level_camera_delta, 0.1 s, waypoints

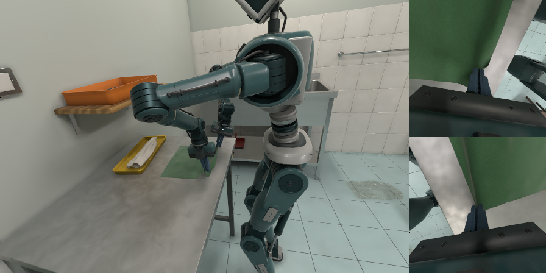R 27 484 915, -25 97 6, -94 -26 24, 2. L -40 485 699, 12 99 -4, 96 -12 -24, 2. Base. Camera 1330, -4 42 91, 99 10 0

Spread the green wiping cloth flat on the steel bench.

R500503500500500500499 L496504501500500501499 B500500500
